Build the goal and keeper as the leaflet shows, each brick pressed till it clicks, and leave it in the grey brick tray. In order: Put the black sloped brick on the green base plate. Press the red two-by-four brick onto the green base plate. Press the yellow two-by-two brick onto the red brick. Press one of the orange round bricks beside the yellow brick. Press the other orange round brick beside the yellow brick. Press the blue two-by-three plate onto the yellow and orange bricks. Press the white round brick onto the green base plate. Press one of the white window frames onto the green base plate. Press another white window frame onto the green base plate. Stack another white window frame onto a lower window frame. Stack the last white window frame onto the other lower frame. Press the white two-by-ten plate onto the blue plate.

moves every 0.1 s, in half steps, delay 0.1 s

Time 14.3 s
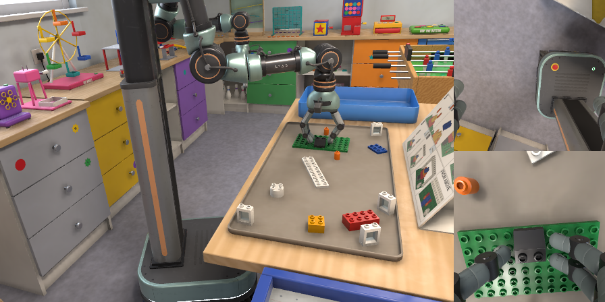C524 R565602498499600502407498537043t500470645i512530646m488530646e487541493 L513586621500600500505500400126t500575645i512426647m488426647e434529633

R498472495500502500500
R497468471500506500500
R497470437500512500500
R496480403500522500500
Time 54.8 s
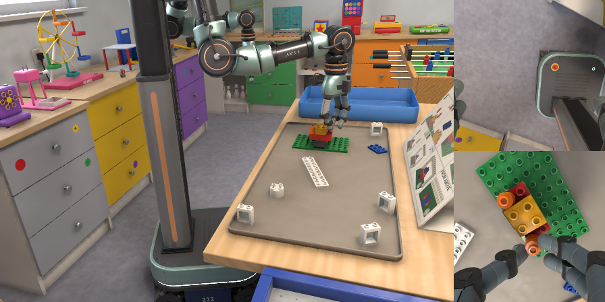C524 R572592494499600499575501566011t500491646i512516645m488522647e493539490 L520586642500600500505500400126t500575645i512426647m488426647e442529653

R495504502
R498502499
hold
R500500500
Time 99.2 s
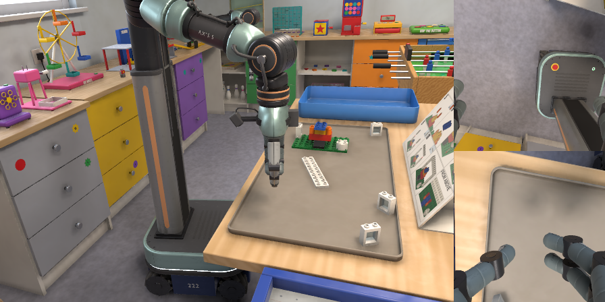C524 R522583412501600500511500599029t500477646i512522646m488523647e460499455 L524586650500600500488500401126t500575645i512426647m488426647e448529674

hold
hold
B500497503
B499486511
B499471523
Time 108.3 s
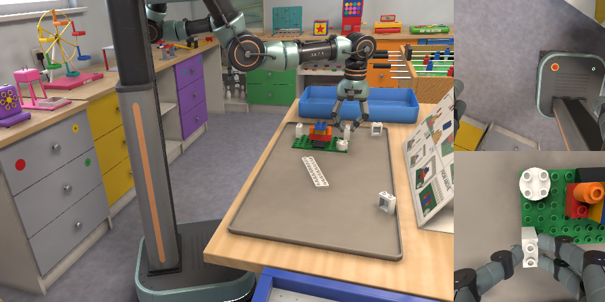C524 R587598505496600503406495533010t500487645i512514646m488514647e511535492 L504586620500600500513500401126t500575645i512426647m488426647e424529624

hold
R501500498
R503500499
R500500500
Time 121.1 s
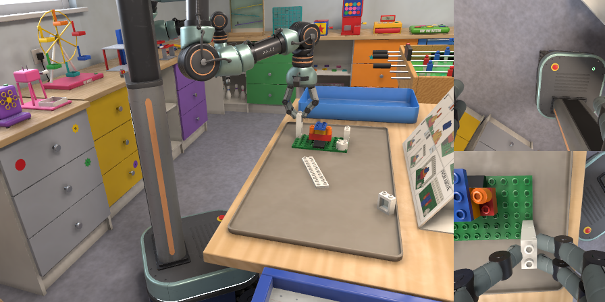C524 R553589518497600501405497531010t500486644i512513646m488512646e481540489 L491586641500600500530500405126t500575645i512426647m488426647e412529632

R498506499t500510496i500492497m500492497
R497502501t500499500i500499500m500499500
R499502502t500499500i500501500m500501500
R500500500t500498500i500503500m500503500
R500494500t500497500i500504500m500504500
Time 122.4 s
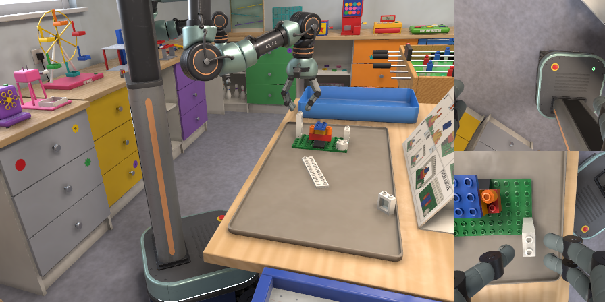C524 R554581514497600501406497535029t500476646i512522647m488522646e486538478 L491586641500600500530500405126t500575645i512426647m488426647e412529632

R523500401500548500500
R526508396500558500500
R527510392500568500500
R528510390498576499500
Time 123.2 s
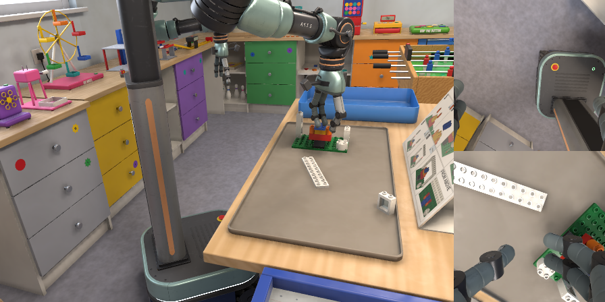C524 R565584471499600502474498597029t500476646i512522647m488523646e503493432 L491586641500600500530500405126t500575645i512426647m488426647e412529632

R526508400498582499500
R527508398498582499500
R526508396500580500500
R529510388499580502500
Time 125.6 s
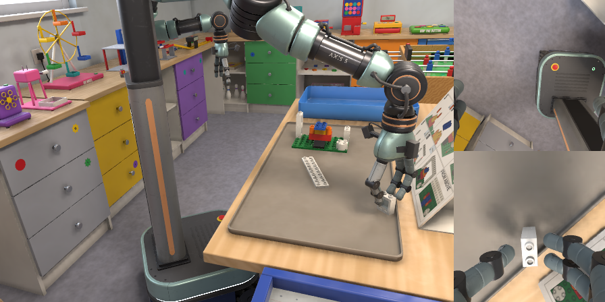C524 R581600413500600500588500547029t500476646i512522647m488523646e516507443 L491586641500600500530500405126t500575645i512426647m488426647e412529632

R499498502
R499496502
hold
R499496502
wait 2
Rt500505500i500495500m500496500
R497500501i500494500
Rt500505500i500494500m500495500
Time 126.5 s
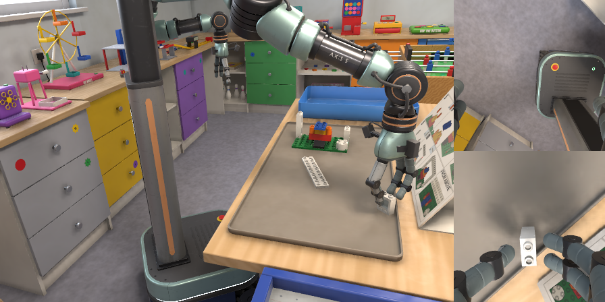C524 R581600413500600500588500547025t500479646i512520647m488521646e516507443 L491586641500600500530500405126t500575645i512426647m488426647e412529632

Rt500505500i500494500m500495500
Rt500505500i500494500m500495500
Rt500505500i500494500m500495500
Rt500501500i500499500m500495500
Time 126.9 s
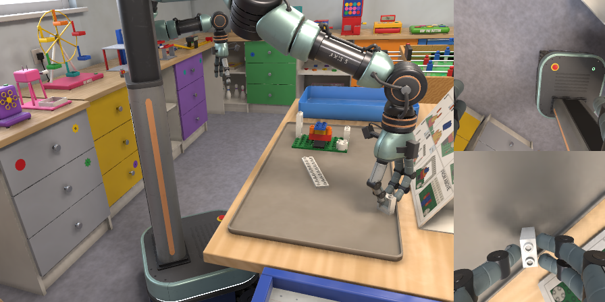C524 R581600413500600500588500547014t500484646i512514647m488516647e516507444 L491586641500600500530500405126t500575645i512426647m488426647e412529632

Rt500505498i500495498m500497499
Rt500513494i500489495m500492496
Rt500521490i500484493m500487494
Rt500522489i500483492m500485493
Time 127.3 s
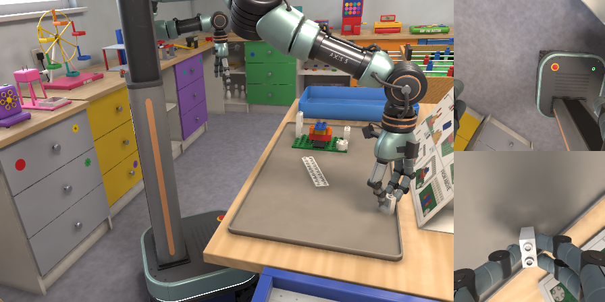C524 R581600413500600500588500547011t500485645i512512647m488514646e516507444 L491586641500600500530500405126t500575645i512426647m488426647e412529632

R498494504m500485494
R501482518498502499500t500520490
R501470538498506499500
R501470568500512500500
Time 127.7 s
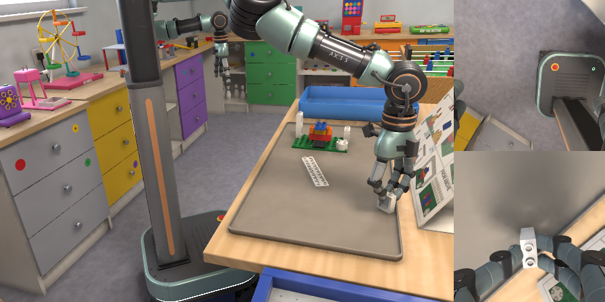C524 R581598415500600499589500546010t500486645i512512647m488514646e513505441 L492586641500600500530500405126t500575645i512426647m488426647e412529632

R502476592503520499500
R504482611501526498500
R506484618500530500500
R506484622502534501500
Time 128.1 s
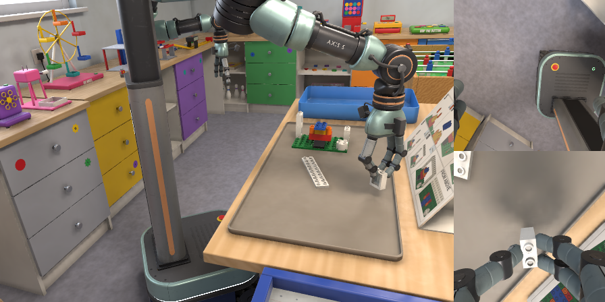C524 R582594435500600499595500533010t500486645i512512647m488514646e508505439 L491586641500600500530500405126t500575645i512426647m488426647e412529632

R507484621502538501500
R507484621500540500500
R507484621500540500500
R506484618500540500500
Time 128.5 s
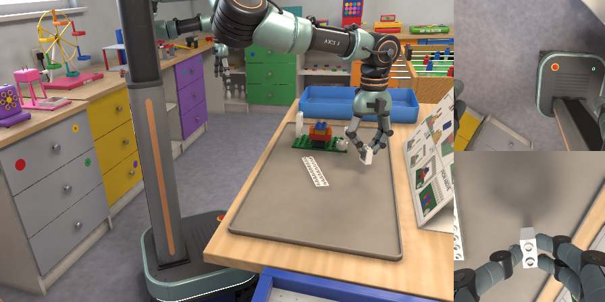C524 R584591461500600499600500506010t500486645i512512647m488514646e508515447 L491586641500600500530500405126t500575645i512426647m488426647e412529632

R506484618500538500500
R507484621503536499500
R507486621503532499500
R506486607500526500500
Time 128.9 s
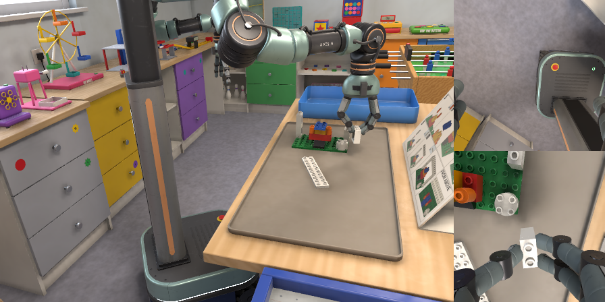C524 R585588486500600500598500479010t500486645i512512647m488514646e510528464 L491586641500600500530500405126t500575645i512426647m488426647e412529632

R503486593500520500500
R501490572500514500500
R500494550500510500500
R500496524
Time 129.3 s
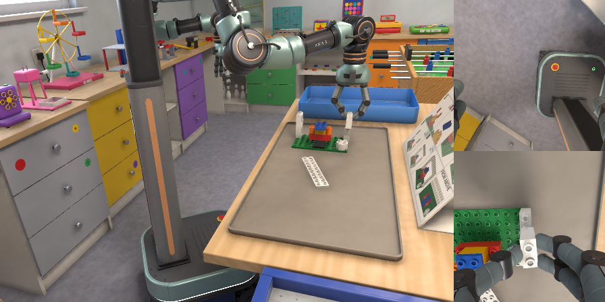C524 R586586504500600500594500466010t500486645i512512647m488514646e511535480 L492586641500600500530500405126t500575645i512426647m488426647e412529632

hold
R498498499
hold
hold
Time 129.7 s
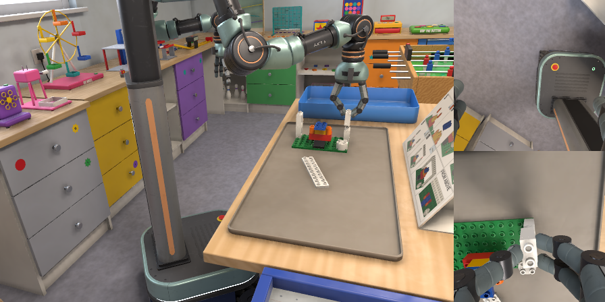C524 R587585506500600500593500464010t500486645i512512647m488514646e511535481 L491586641500600500530500405126t500575645i512426647m488426647e412529632

hold
hold
R496500498
hold
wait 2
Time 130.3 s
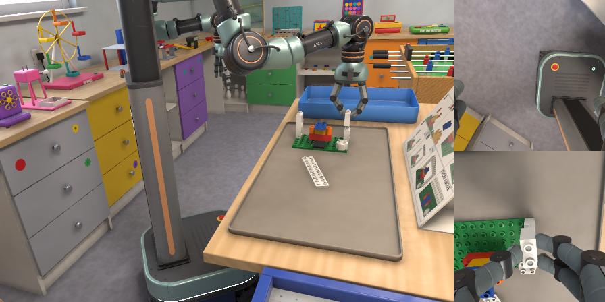C524 R586586505500600500593500464010t500486645i512512647m488514646e511535481 L491586641500600500530500405126t500575645i512426647m488426647e412529632

R498504499499504497500
R499510497499508493500
R499510497
R498506499499502497500
R500502500
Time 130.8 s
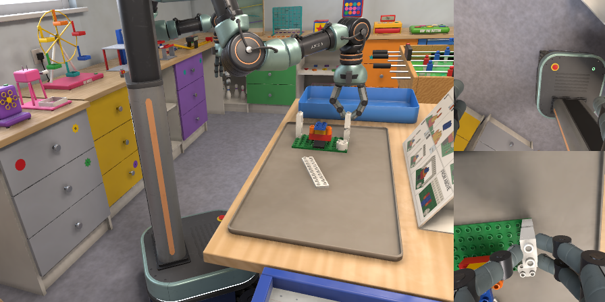C524 R587588505503600499592497461010t500486645i512512647m488514646e509536481 L491586641500600500530500405126t500575645i512426647m488426647e412529632

R500500500
R500500500
R499500502
R497498501
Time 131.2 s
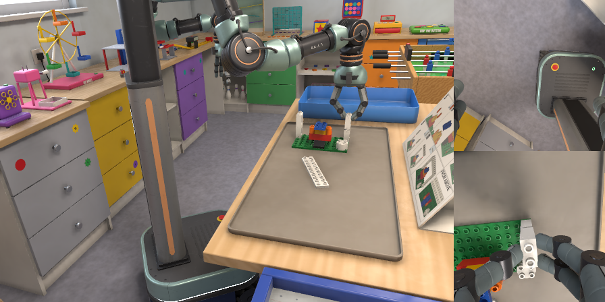C524 R587588505503600499592497461010t500486645i512512647m488514646e510536481 L491586641500600500530500405126t500575645i512426647m488426647e412529632

R496498500
R494498498
hold
R497500497
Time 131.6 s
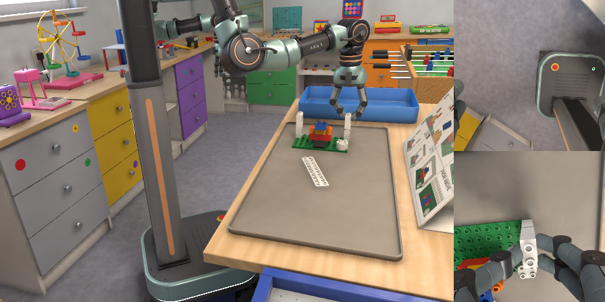C524 R586588505503600499592496461010t500486645i512512647m488514646e509536481 L492586641500600500530500405126t500575645i512426647m488426647e412529632

R500500496
R501500498
hold
hold
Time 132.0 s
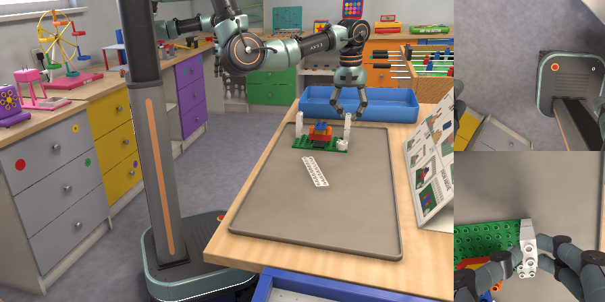C524 R587588505503600499592496461010t500486645i512512647m488514646e509536481 L491586641500600500530500405126t500575645i512426647m488426647e412529632

R497500501
R497506501
R498510499
R498514499
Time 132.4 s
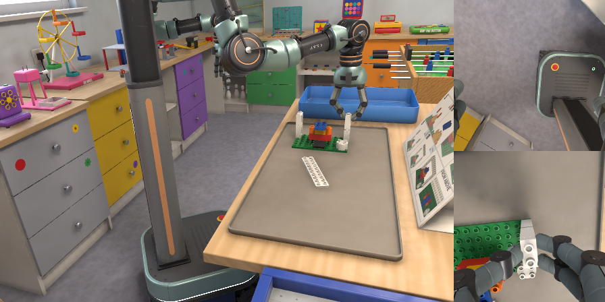C524 R587589505504600499592496461010t500486645i512513647m488514646e509536481 L491586641500600500530500405126t500575645i512426647m488426647e412529632

R498512499
hold
hold
hold
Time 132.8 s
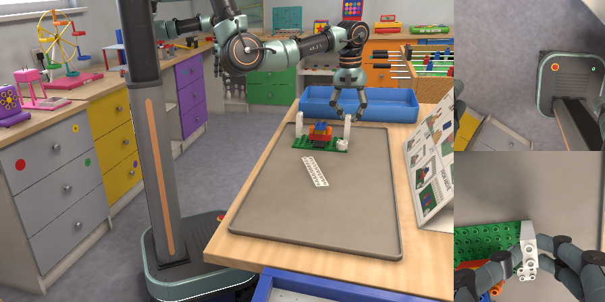C524 R587589505504600499592496461010t500486645i512512646m488514646e509536481 L491586641500600500530500405126t500575645i512426647m488426647e412529632

R498506499t500510496i500491497m500492497
R498502499t500501500i500500501m500500501
R498500499t500499500i500501500m500501500
R498498499t500498500i500502500m500502500
R498494499t500497499i500503499m500503499
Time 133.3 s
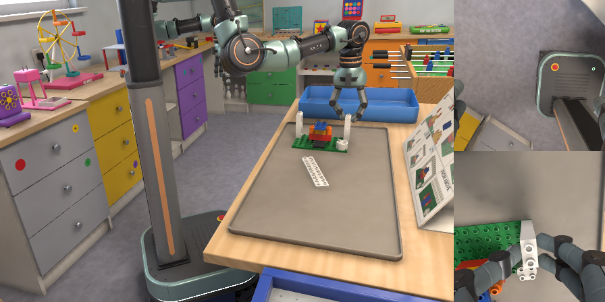C524 R587589505503600499592496461014t500484645i512515647m488516647e509536481 L491586641500600500530500405126t500575645i512426647m488426647e412529632

R498490499t500493500i500508500m500507500
R498482499t500493500m500506500
R498478499i500505500
R498474499
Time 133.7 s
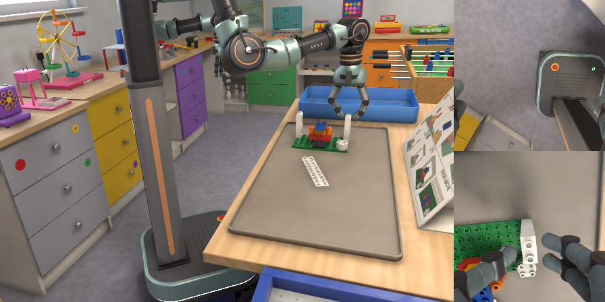C524 R587586505503600499592496461028t500477645i512522647m488522646e510536480 L491586641500600500530500405126t500575645i512426647m488426647e412529632

R495472496
R477472473
R459476448
R456480442
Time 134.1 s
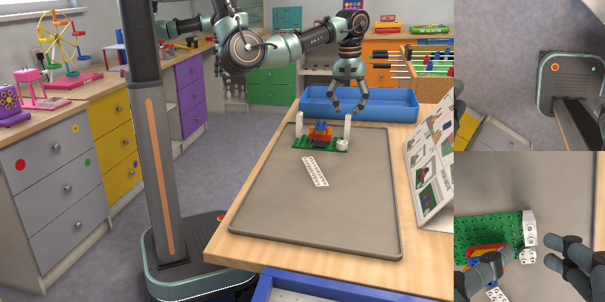C524 R583581500504600499592496461029t500476645i512522647m488522646e507533471 L492586641500600500530500405126t500575645i512426647m488426647e412529632

R463484449
R478490471
hold
hold
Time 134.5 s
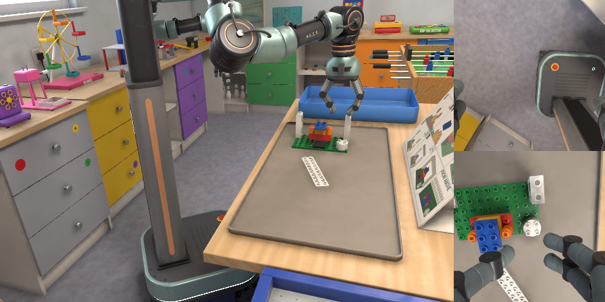C524 R578579493504600499592496461029t500476645i512522647m488522646e504527459 L491586641500600500530500405126t500575645i512426647m488426647e412529632

hold
hold
hold
Rt500497502i500503501m500503501
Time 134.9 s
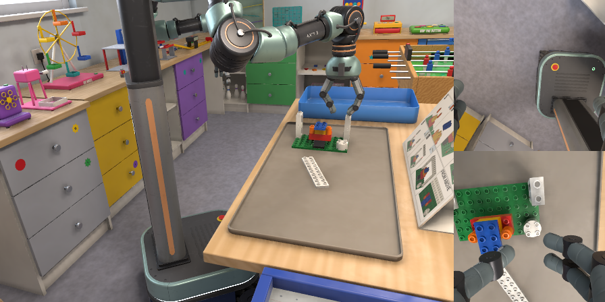C524 R578579493503600499592496461029t500476645i512522647m488522646e504527460 L491586641500600500530500405126t500575645i512426647m488426647e412529632

Rt500485505i500515504m500515504
Rt500467505i500533504m500531504
Rt500460500i500539500m500543500
Rt500467496i500535496m500533497
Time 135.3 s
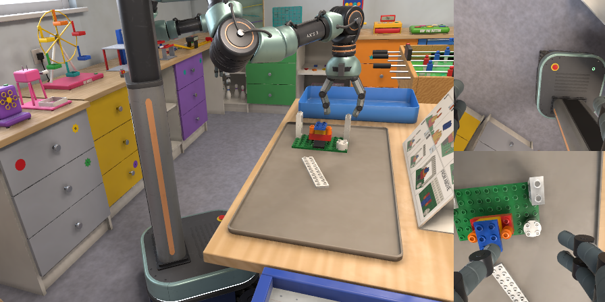C524 R578579493503600499592496461089t500446651i512552651m488552651e504527460 L491586641500600500530500405126t500575645i512426647m488426647e412529632

Ri500522495m500522495
Rt500488497m500510497
Rt500493498
Rt500497499
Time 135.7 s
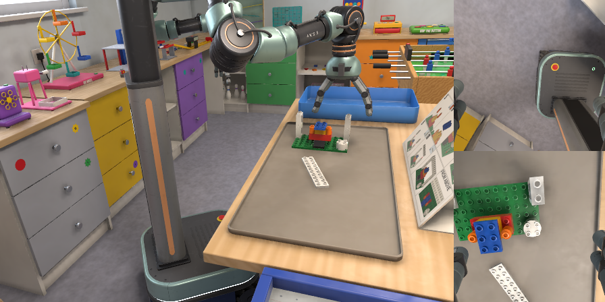C524 R578579493503600499592496461126t500424646i512573647m488573647e504527460 L491586641500600500530500405126t500575645i512426647m488426647e412529632

R491504492500498500500t500509500i500492500m500491500
R477514473500494500500t500513500i500488500m500488500
R462526451500486500500i500488500m500489500
R451538433501476503500t500508499i500489499m500490499
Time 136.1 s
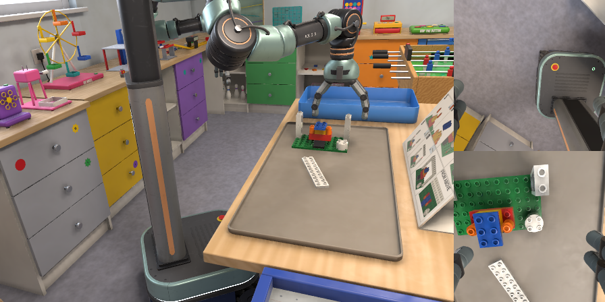C524 R574582488503600499594497466109t500436646i512562647m488562647e501522452 L492586641500600500530500405126t500575645i512426647m488426647e412529632

R440544422501468503500t500507500i500489500m500489500
R433550412501462503500t500506500i500488500m500489500
R436548416501462503500t500507500i500487498m500488500
R442544423499468502500t500507500i500488494m500489496
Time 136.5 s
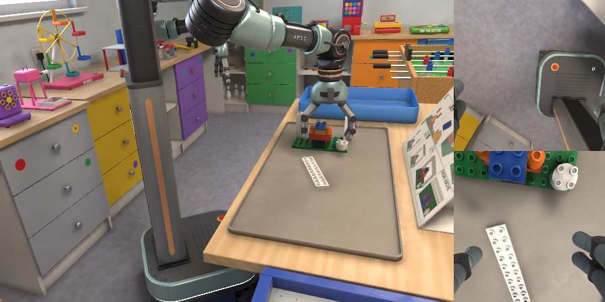C524 R561593470501600500600499491087t500444646i512547646m488549647e496503436 L491586641500600500530500405126t500575645i512426647m488426647e412529632

R452538435499476502500t500508500i500487488m500489491
R463528454499484502500t500508500i500488487m500487485
R478516471499492502500t500509496i500491491m500489488
R490506487t500509492i500497495m500497493
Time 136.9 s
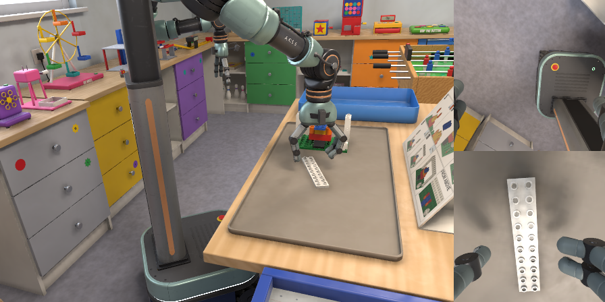C524 R553599460500600500600500504060t500454645i512531632m488532633e495494431 L491586641500600500530500405126t500575645i512426647m488426647e412529632

R496500498500500500500t500510488i500498498m500497497
Rt500512487m500498499
Rt500509497i500497499m500496499
R500510500t500499500i500499500m500499500
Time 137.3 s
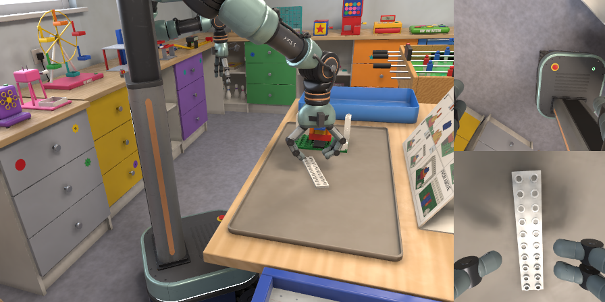C524 R552599459500600500600500504043t500469632i512529630m488529630e495494431 L491586641500600500530500405126t500575645i512426647m488426647e412529632

R500534500t500499497i500501500
R499552502t500501496
R498554504t500502498i500501500
R498540504t500503500i500496499m500497499
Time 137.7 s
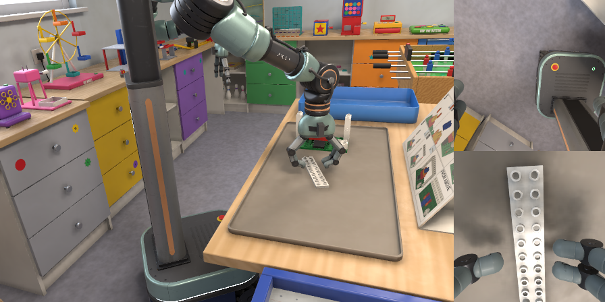C524 R553609459500600500600500504043t500469630i512529630m488528630e489508438 L491586641500600500530500405126t500575645i512426647m488426647e412529632

R499518502t500501499i500500501m500501500
Rt500501500i500501501
hold
R500502500i500502501m500502501
Rt500505500i500496501m500496501
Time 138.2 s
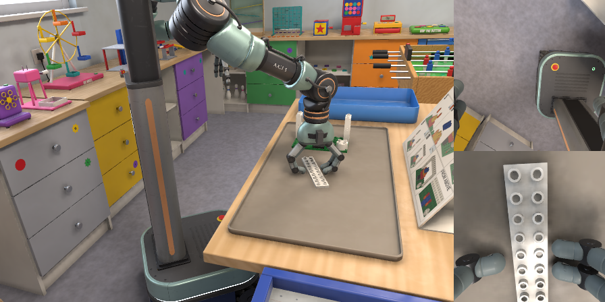C524 R552611459500600500600500504041t500470629i512528630m488528630e488510440 L491586641500600500530500405126t500575645i512426647m488426647e412529632

hold
Rt500505500
Rt500503500i500495500m500495500
hold
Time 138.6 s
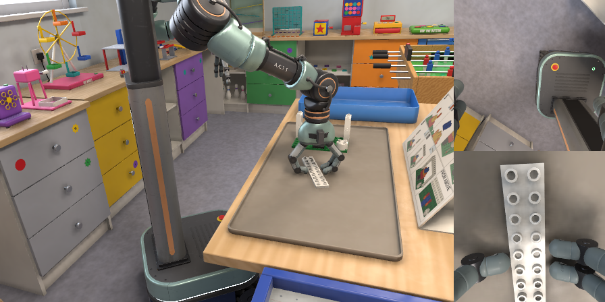C524 R553611459500600500600500504033t500474629i512524630m488525630e488510440 L491586641500600500530500405126t500575645i512426647m488426647e412529632

Rt500503500i500495500m500495500
Ri500496500m500496500
Rt500500501i500499501m500496501
Rt500501499i500498499m500498499
Rt500505497i500495498m500496498
Rt500509496i500493497m500493497
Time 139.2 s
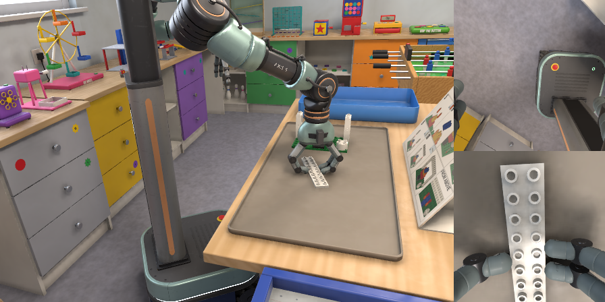C524 R553611460500600500600500504028t500476629i512521630m488521630e488510440 L491586641500600500530500405126t500575645i512426647m488426647e412529632

hold
R498498499t500509497i500492498m500492498
R498492499t500509497
R498486499
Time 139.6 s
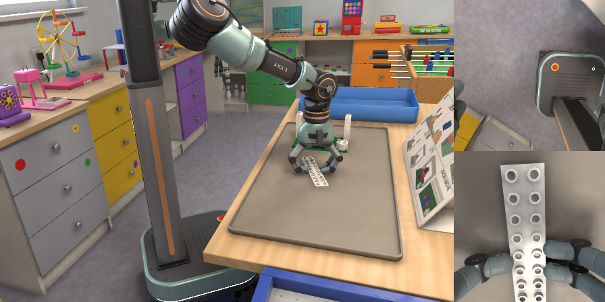C524 R553610459500600500600500504026t500477629i512520630m488520630e488510440 L491586641500600500530500405126t500575645i512426647m488426647e412529632

R498482499
R500472504t500511495i500491497m500491497
R502456510500498500500
R508442527500486500500
